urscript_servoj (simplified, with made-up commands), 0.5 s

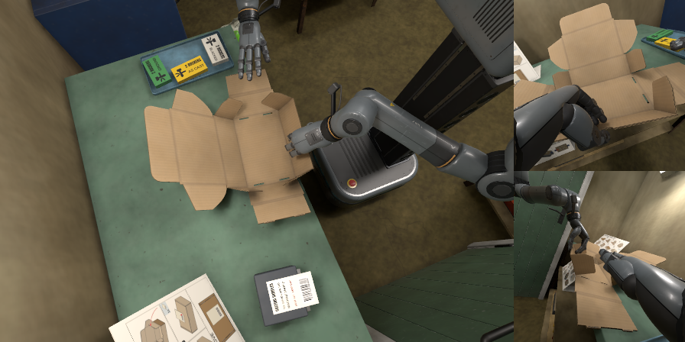R joints 3 39 -3 83 107 -73 -72, 483 -261 849, 0 54 -84, 45 75 48, 28, tips 58 103 74, 33 143 96, 6 153 102, -22 144 97. L joints 7 25 -49 112 2 -68 68, 468 14 860, -9 -32 -94, -99 -7 12, 16, tips 17 -26 124, 24 -56 125, 6 -62 125, -14 -66 122. Torso joints 742. Base. Camera 698 296 1657, -10 -28 -96, -93 36 -1
right: servoj([0.0570, 0.6839, -0.0581, 1.4567, 1.8692, -1.2748, -1.2626])
right: rq_move(180)
right: set_thumb([0.058, 0.103, 0.074])
right: set_index([0.033, 0.143, 0.096])
right: set_middle([0.006, 0.153, 0.102])
right: set_ring([-0.022, 0.144, 0.097])
left: servoj([0.1205, 0.4278, -0.8482, 1.9512, 0.0371, -1.1802, 1.1923])
left: rq_move(211)
left: set_thumb([0.017, -0.026, 0.124])
left: set_index([0.024, -0.056, 0.125])
left: set_middle([0.006, -0.062, 0.125])
left: set_ring([-0.014, -0.066, 0.122])
set_torso([0.742])
set_base([0.000, 0.000, 0.0000])

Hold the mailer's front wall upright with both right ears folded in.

right: rq_move(182)
left: servoj([0.1790, 0.4167, -0.8131, 1.9293, 0.1746, -1.2456, 1.1438])
left: rq_move(232)
left: set_thumb([0.017, -0.030, 0.122])
left: set_index([0.023, -0.048, 0.123])
left: set_middle([0.006, -0.055, 0.125])
left: set_ring([-0.014, -0.065, 0.121])
set_base([0.000, 0.000, 0.0003])
